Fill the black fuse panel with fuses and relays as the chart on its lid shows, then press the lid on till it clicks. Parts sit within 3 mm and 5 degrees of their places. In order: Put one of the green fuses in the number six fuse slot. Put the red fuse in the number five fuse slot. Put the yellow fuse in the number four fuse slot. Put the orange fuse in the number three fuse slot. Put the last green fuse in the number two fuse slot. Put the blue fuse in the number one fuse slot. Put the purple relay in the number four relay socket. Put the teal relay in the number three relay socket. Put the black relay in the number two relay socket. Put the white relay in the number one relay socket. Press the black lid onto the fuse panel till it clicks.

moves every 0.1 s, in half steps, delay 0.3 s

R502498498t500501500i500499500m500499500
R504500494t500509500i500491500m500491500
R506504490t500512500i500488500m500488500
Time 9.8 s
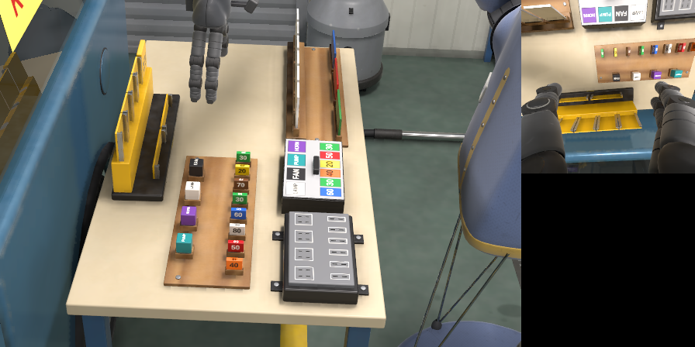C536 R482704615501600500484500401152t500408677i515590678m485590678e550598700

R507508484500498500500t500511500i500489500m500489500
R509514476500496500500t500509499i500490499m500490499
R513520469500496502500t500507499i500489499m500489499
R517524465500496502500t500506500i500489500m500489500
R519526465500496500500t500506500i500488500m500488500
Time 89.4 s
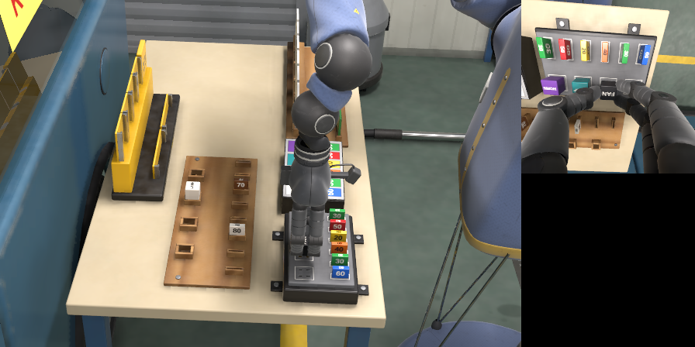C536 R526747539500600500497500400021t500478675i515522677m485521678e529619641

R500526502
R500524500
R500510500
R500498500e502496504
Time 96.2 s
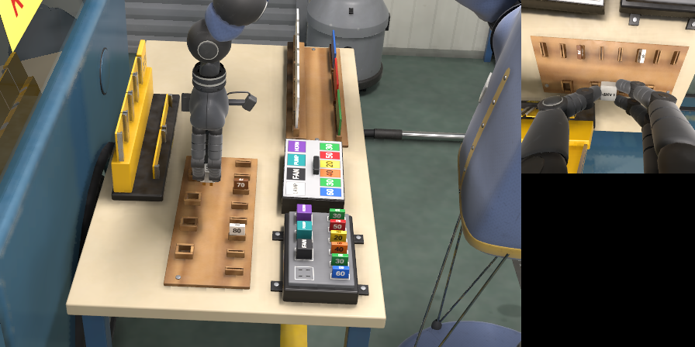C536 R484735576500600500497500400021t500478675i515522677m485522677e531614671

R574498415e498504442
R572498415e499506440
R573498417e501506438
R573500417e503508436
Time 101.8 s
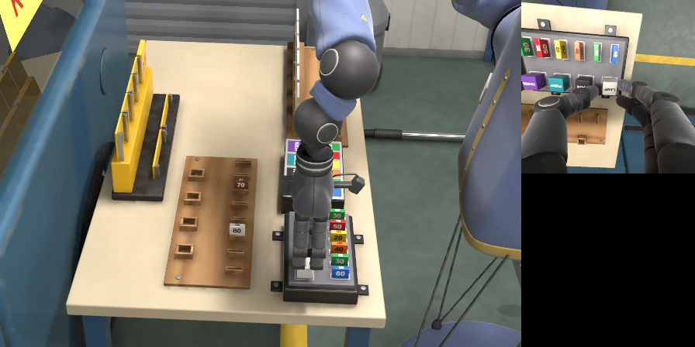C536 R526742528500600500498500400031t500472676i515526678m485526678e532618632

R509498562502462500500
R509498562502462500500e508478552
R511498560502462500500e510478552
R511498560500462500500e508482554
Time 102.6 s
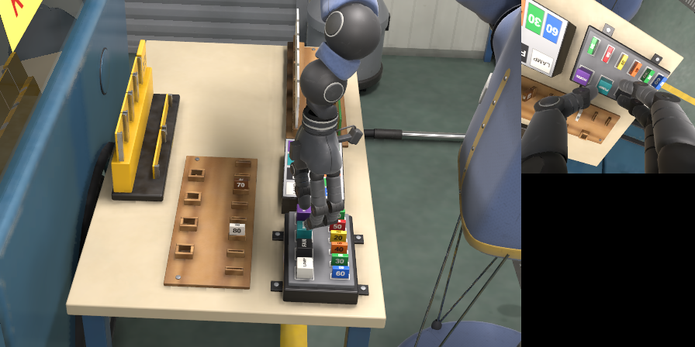C536 R530739552500600500540500408033t500471677i515527678m485527678e535609654

R509498560502462500500e512486554
R509498560502462500500e512488554
R508498558502464500500e514488553
R508498558502464500500e516488553
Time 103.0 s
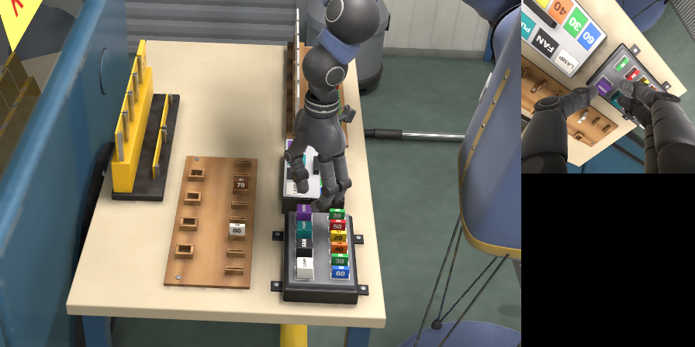C536 R531739565500600500564500423033t500471677i515527678m485527678e538605665

R509498560502462500500e516488553
R511500560502462498500e516490553
R508498558502462498500e516492553
R506498558500462500500e520492555
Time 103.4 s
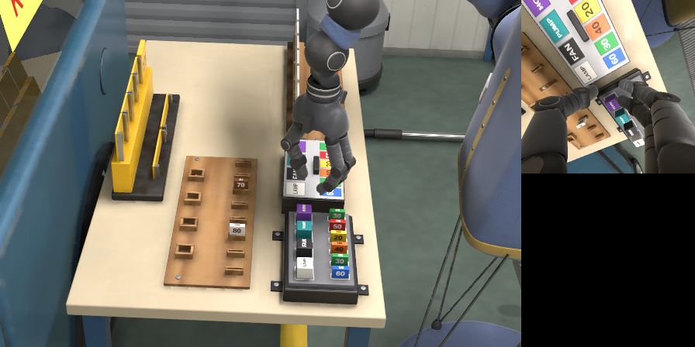C536 R532739578499600500582500443033t500471677i515527678m485527678e541602676

R509498560500462500500
R510500558502462500500
R508506556502466500500
R506512550502474500500
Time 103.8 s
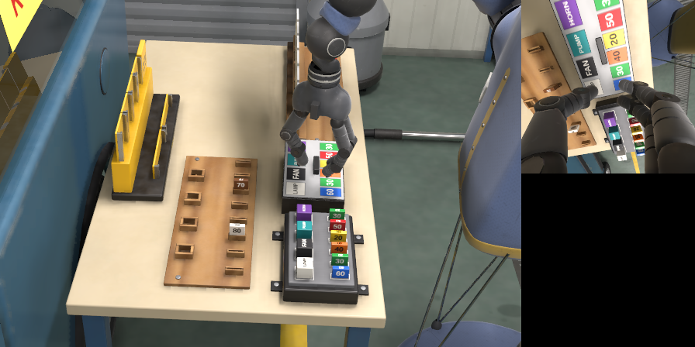C536 R534739591500600499595500468033t500471677i515527678m485527678e545600688

R506516538502482500500
R505520520e497508514
R504516506e494506502
hold
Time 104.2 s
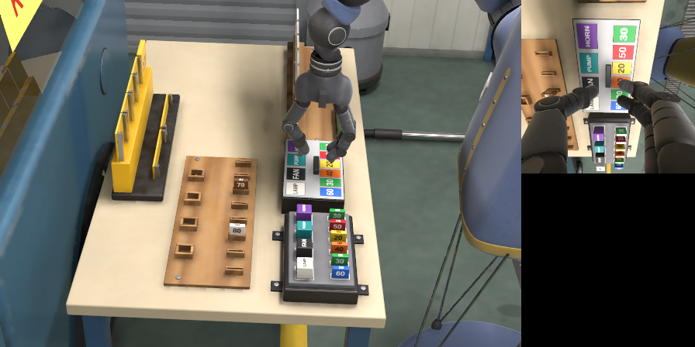C536 R536740603500600499600500492033t500471677i515527678m485527678e548600699

hold
hold
hold
hold
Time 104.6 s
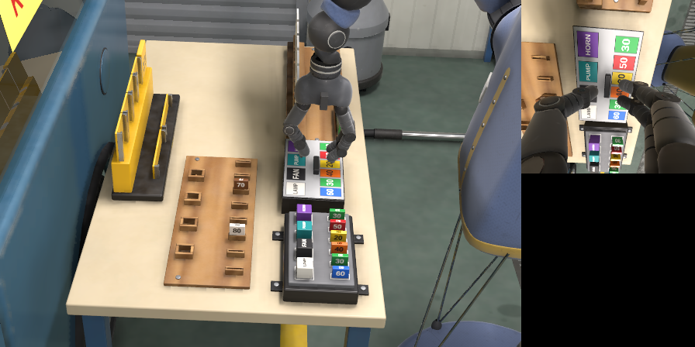C536 R536744606500600500600500496033t500471677i515527678m485527678e548601700

R500500496
hold
R502498496
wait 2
R502514498500502500500t500504500i500497500m500496500
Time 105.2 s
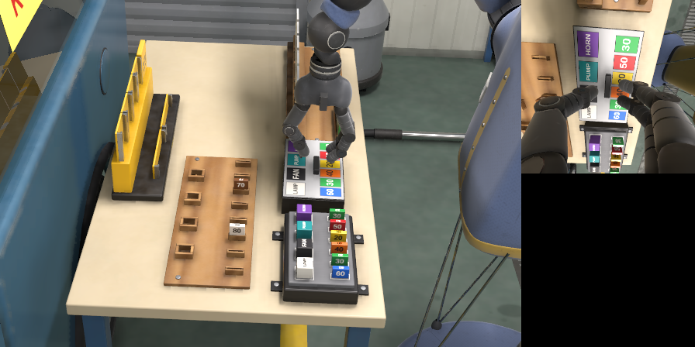C536 R536744606500600500600500496033t500471677i515527678m485527678e548601699

R502528498t500505500i500496500
R500532498t500504500m500496500
R500524498t500507498i500495499m500495499
R502514498t500501500i500499500m500499500
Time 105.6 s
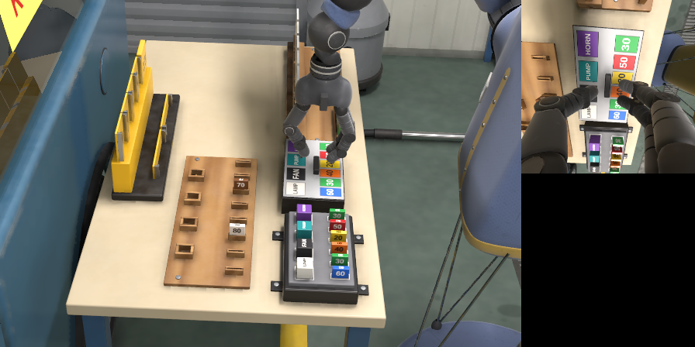C536 R536745606500600500600500495032t500472677i515527678m485527678e547601699

Rt500508498i500495499m500495499
Rt500497501i500501501m500501501
Ri500501501
Rt500501501i500498501m500498501
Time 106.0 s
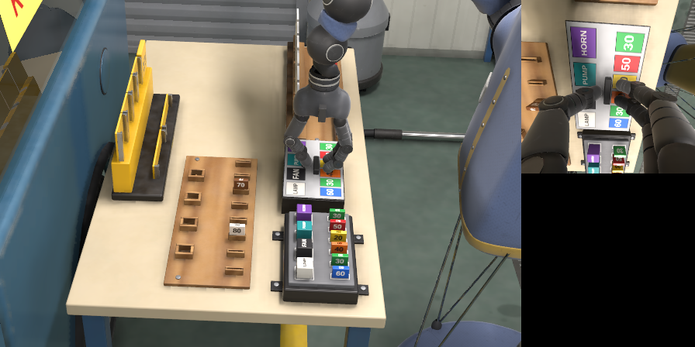C536 R536750606501600500600499495021t500479676i515522677m485522677e543605698

Ri500496501m500496501
hold
Rt500504500i500495500m500494500
Rt500499500i500494499m500494499
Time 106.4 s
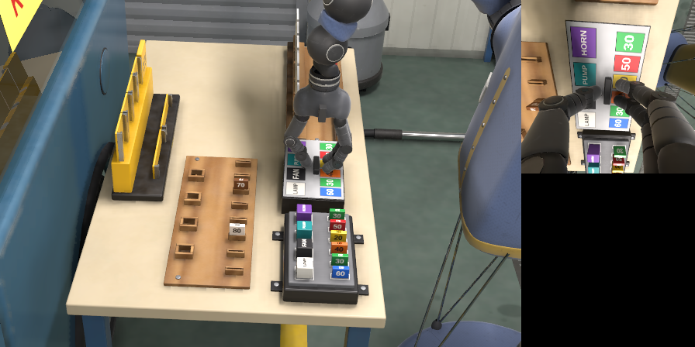C536 R536750606501600500600500495021t500478676i515521678m485521678e543605698

Rt500499500i500494500m500494500
Ri500495500m500494500
Ri500501500m500495500
Ri500501500m500494500
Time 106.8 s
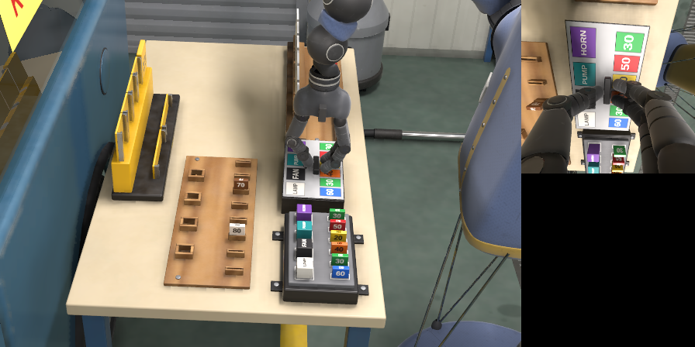C536 R536750606501600500600499495012t500482677i515516678m485516678e543605698

Rt500506498i500495498m500495498
Rt500520492i500484494m500486494
Rt500532484i500475488m500478488
R502496498t500534481i500475487m500475486
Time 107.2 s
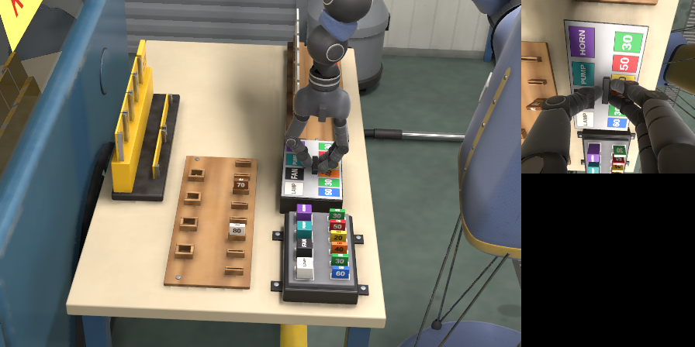C536 R536750606501600500600499495011t500479677i515514678m485511679e544605698

R502484498i500475487e510490508
R502466498e522480511
R502446496t500532482i500474487e531470517
R504432492e537466516
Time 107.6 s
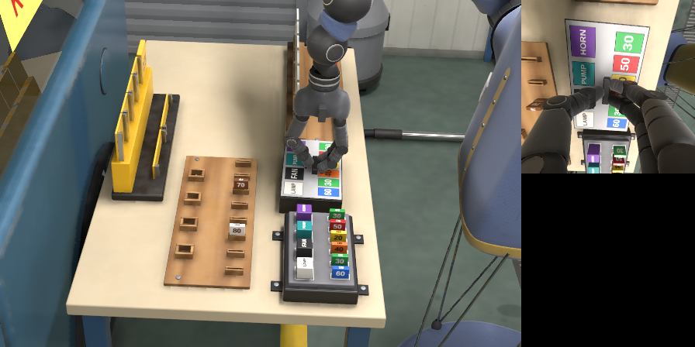C536 R536750606501600500600499495006t500482676i515510677m485510678e543605698

R503420472e536462498
R502422448500500500500e527462475
R501444418e503474440
R502474396e482490415
